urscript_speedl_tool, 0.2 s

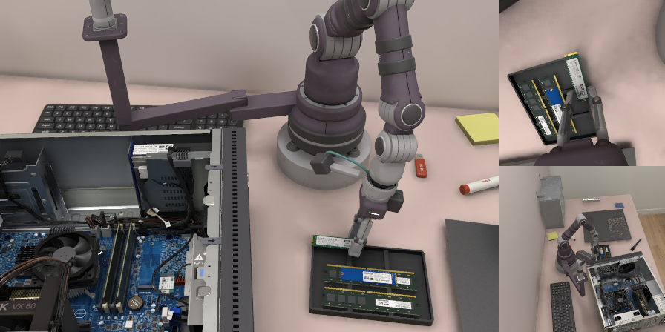R 157 619 513, -14 99 1, 14 1 99, 21. Camera 649, -1 67 74, 100 1 0

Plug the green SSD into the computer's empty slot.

speedl(in_tool([0.037, -0.001, -0.100, 0.12, -0.37, 0.89]), a=5)
rq_move(230)
